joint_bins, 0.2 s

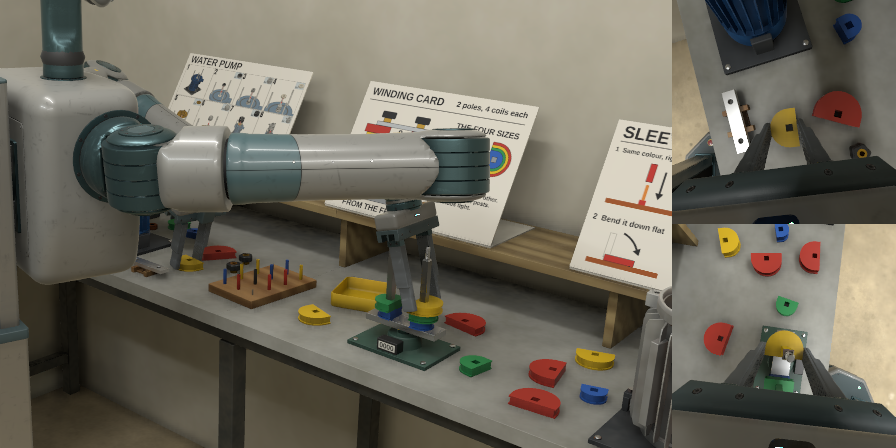R joints 95 40 -104 109 -100 93 -36, 593 -267 103, 8 -29 -95, -97 -26 0, 67. L joints 89 53 -112 128 73 -90 -6, 445 335 18, -3 29 -96, 99 11 0, 46. Torso joints 675. Base. Camera -483 -1404 707, 58 76 -29, 80 -60 5

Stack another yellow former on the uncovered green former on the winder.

128 129 129 128 128 127 127 158 128 128 128 128 128 128 128 73 128 128 128 128
